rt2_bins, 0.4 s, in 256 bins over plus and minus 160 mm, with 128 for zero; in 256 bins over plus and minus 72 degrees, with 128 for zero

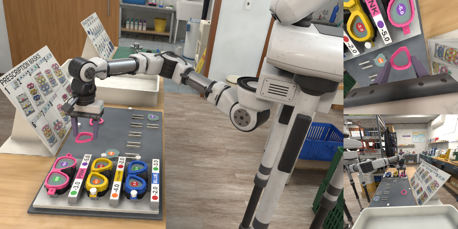R 736 219 98, -1 0 -100, 96 26 -1, 56. Base. Camera 252 901 619, 25 -85 -46, -94 -33 11

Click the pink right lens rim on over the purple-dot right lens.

0 125 200 124 128 128 128 147 128 128 128
